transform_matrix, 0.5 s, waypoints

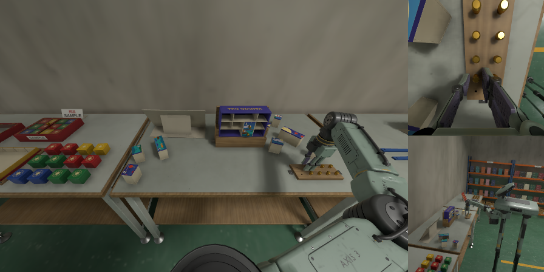R 756 -391 38, 0 0 -100, -98 -20 0, 26. Base. Head 11 39. Camera 240 17 559, 76 15 -63, 20 -98 0
matrix: 0.197 -0.980 -0.003 0.756 -0.980 -0.197 0.002 -0.391 -0.002 0.002 -1.000 0.038; gripper: 0.026
base: 0.000 0.000 0.000
head: 0.197 0.679

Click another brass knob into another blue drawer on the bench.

matrix: 0.196 -0.981 -0.001 0.756 -0.981 -0.196 0.003 -0.391 -0.003 0.001 -1.000 0.038; gripper: 0.000
